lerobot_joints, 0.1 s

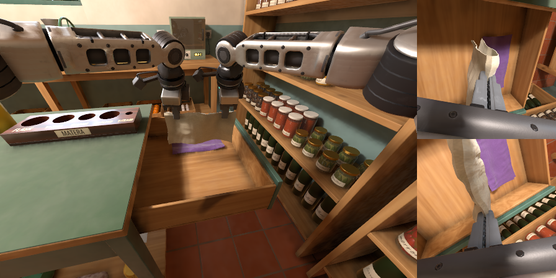R joints 110 6 -106 59 99 -75 -42, 605 -27 879, 34 1 -94, 94 6 34, 2. L joints 113 21 -110 73 96 -78 -36, 592 134 878, 33 9 -94, 94 6 33, 2. Torso joints 224. Base. Head 3 36. Camera 128 4 1113, 81 4 -58, 5 -100 0
{"right_j1.pos": 109.8, "right_j2.pos": 6.5, "right_j3.pos": -106.4, "right_j4.pos": 59.0, "right_j5.pos": 98.9, "right_j6.pos": -75.2, "right_j7.pos": -41.8, "right_grip.pos": 2, "left_j1.pos": 113.2, "left_j2.pos": 21.5, "left_j3.pos": -109.7, "left_j4.pos": 72.9, "left_j5.pos": 95.8, "left_j6.pos": -77.7, "left_j7.pos": -36.0, "left_grip.pos": 2, "t1.pos": 223.8, "forward.pos": 0.0, "left.pos": 0.0, "turn_left.pos": 0.0, "pan.pos": 2.9, "tilt.pos": 35.5}

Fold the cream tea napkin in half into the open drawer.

{"right_j1.pos": 107.1, "right_j2.pos": 6.1, "right_j3.pos": -106.8, "right_j4.pos": 56.9, "right_j5.pos": 95.2, "right_j6.pos": -70.1, "right_j7.pos": -48.2, "right_grip.pos": 0, "left_j1.pos": 112.6, "left_j2.pos": 21.3, "left_j3.pos": -111.9, "left_j4.pos": 75.4, "left_j5.pos": 91.0, "left_j6.pos": -74.9, "left_j7.pos": -26.3, "left_grip.pos": 0, "t1.pos": 223.8, "forward.pos": 0.0, "left.pos": 0.0, "turn_left.pos": 0.0, "pan.pos": 2.8, "tilt.pos": 35.5}
